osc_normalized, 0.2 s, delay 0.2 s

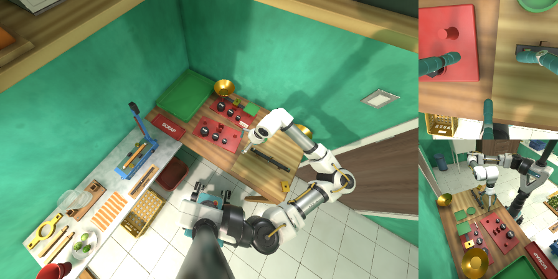R 483 -130 117, 9 10 -99, -70 -71 -13, 91, tips 0 -52 200, 45 26 200, -45 26 200. Camera 122 9 935, 37 10 -92, 26 -96 0

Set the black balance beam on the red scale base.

[-0.032, -0.266, -0.025, 0.075, -0.026, 0.228, -0.14, 0.000, 0.000, 0.000, 0.000, 0.000, 0.000, 0.000, 0.000, 0.000]
